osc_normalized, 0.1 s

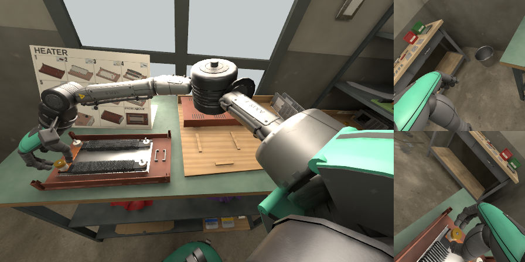R 537 122 66, 0 0 -100, 23 97 0, 31, tips 14 23 124, 24 69 125, 7 70 125, -10 40 60, -22 40 54. L 377 424 166, -1 0 -100, -85 -52 1, 96, tips 15 12 123, 21 -106 124, 4 -106 125, -13 -107 122, -28 -104 102. Base. Head -35 37. Camera 139 -50 449, 55 -46 -70, -57 -82 9

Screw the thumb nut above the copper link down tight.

[0.000, 0.000, 0.000, -0.012, 0.006, 0.244, 0.36, 0.002, 0.013, -0.001, 0.001, 0.011, 0.002, 0.000, 0.000, 0.000, 0.002, 0.001, 0.016, 0.007, -0.009, 0.007, 0.000, 0.000, 0.000, 0.000, 0.000, 0.000, -1.00, 0.000, 0.000, 0.000, 0.000, 0.000, 0.000, 0.000, 0.000, 0.000, 0.000, 0.000, 0.000, 0.000, 0.000, 0.000, 0.000, 0.000, 0.000, 0.000, 0.000]
